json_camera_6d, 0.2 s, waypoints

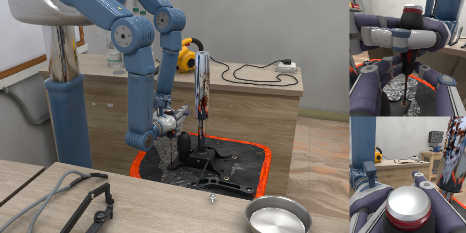R 20 -22 1289, 55 -38 74, 83 16 -53, 0, tips 0 33 127, 12 17 157, -12 22 158. L -18 53 1266, 16 50 -85, -99 8 -13, 18, tips 0 18 145, 12 -18 147, -12 -17 147. Camera 1364, -2 -91 -42
{"right": {"position": [0.020, -0.022, 1.289], "rotation": [-0.082, -0.909, -0.409, 0.831, 0.164, -0.531], "gripper": 0.000, "thumb": [0.000, 0.033, 0.127], "index": [0.012, 0.017, 0.157], "middle": [-0.012, 0.022, 0.158]}, "left": {"position": [-0.018, 0.053, 1.266], "rotation": [-0.005, -0.860, -0.510, -0.988, 0.084, -0.132], "gripper": 0.018, "thumb": [0.000, 0.018, 0.145], "index": [0.012, -0.018, 0.147], "middle": [-0.012, -0.017, 0.147]}}

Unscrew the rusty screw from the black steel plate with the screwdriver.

{"right": {"position": [0.020, -0.022, 1.289], "rotation": [-0.076, -0.914, -0.399, 0.832, 0.162, -0.530], "gripper": 0.000, "thumb": [0.000, 0.040, 0.121], "index": [0.012, 0.014, 0.157], "middle": [-0.012, 0.024, 0.158]}, "left": {"position": [-0.019, 0.054, 1.267], "rotation": [-0.006, -0.859, -0.512, -0.987, 0.086, -0.134], "gripper": 0.005, "thumb": [0.000, 0.019, 0.145], "index": [0.012, -0.019, 0.147], "middle": [-0.012, -0.018, 0.147]}}
